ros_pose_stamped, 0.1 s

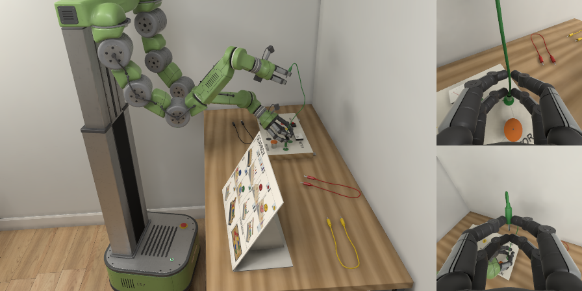R 676 37 389, 72 51 -47, 57 -82 -1, 6, tips 18 -11 146, 18 11 146, -18 5 145, -18 -6 145. L 700 62 100, 78 -30 -56, -36 -93 -1, 3, tips 18 10 146, 18 -9 146, -18 -9 147, -18 10 147. Base. Camera 688 -1484 980, -17 84 -51, 98 17 -5
right_pose: {position: {x: 0.6758, y: 0.0368, z: 0.3893}, orientation: {x: -0.819, y: -0.255, z: -0.490, w: 0.156}}
right_gripper: {position: 0.0061}
right_thumb: {thumb_x: 0.0184, thumb_y: -0.0114, thumb_z: 0.1459}
right_index: {index_x: 0.0184, index_y: 0.0107, index_z: 0.1458}
right_middle: {middle_x: -0.0184, middle_y: 0.0051, middle_z: 0.1454}
right_ring: {ring_x: -0.0184, ring_y: -0.0057, ring_z: 0.1453}
left_pose: {position: {x: 0.7000, y: 0.0621, z: 0.0997}, orientation: {x: 0.867, y: -0.164, z: 0.464, w: 0.083}}
left_gripper: {position: 0.0027}
left_thumb: {thumb_x: 0.0184, thumb_y: 0.0096, thumb_z: 0.1465}
left_index: {index_x: 0.0184, index_y: -0.0092, index_z: 0.1462}
left_middle: {middle_x: -0.0184, middle_y: -0.0093, middle_z: 0.1473}
left_ring: {ring_x: -0.0184, ring_y: 0.0099, ring_z: 0.1466}
base: {forward: 0.0000, left: 0.0000, turn_left: 0.000}

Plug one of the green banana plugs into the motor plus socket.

right_pose: {position: {x: 0.6751, y: 0.0367, z: 0.3832}, orientation: {x: -0.819, y: -0.255, z: -0.490, w: 0.156}}
right_gripper: {position: 0.0000}
right_thumb: {thumb_x: 0.0184, thumb_y: -0.0012, thumb_z: 0.1416}
right_index: {index_x: 0.0184, index_y: -0.0047, index_z: 0.1388}
right_middle: {middle_x: -0.0184, middle_y: -0.0087, middle_z: 0.1380}
right_ring: {ring_x: -0.0184, ring_y: 0.0081, ring_z: 0.1379}
left_pose: {position: {x: 0.7005, y: 0.0623, z: 0.0923}, orientation: {x: 0.867, y: -0.165, z: 0.463, w: 0.082}}
left_index: {index_x: 0.0184, index_y: -0.0095, index_z: 0.1461}
left_middle: {middle_x: -0.0184, middle_y: -0.0073, middle_z: 0.1453}
left_ring: {ring_x: -0.0184, ring_y: 0.0077, ring_z: 0.1457}
